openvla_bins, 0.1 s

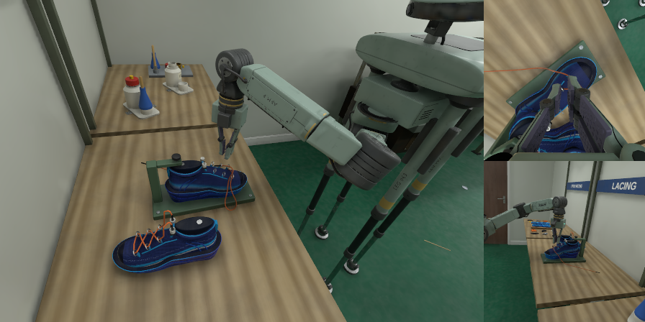R -48 -33 697, -13 79 60, 94 30 -19, 10. Base. Camera 577, 10 -77 -64

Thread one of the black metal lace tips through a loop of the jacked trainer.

127 127 130 124 156 148 21 128 128 128
